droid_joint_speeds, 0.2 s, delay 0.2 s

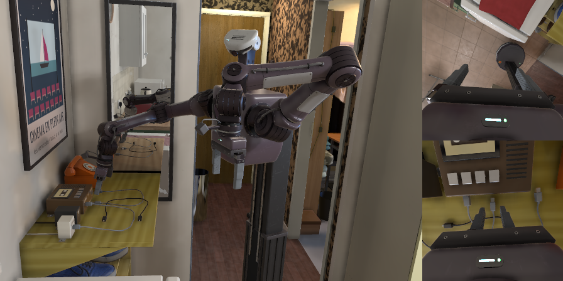R joints 56 60 -67 82 -69 -23 124, 539 -393 71, 22 -8 -97, -34 -94 0, 34. L joints 17 134 0 131 -73 44 131, 318 355 376, 0 0 -100, 0 -100 0, 110. Torso joints 938. Base. Camera 797 1174 732, -45 -86 -26, -89 45 5

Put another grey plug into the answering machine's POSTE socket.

[-0.01, 0.01, 0.00, 0.00, 0.01, 0.00, 0.00, 0.69, 0.01, 0.00, 0.00, 0.01, 0.00, 0.00, 0.00, 0.00, 0.000, 0.000, 0.000, 0.00]
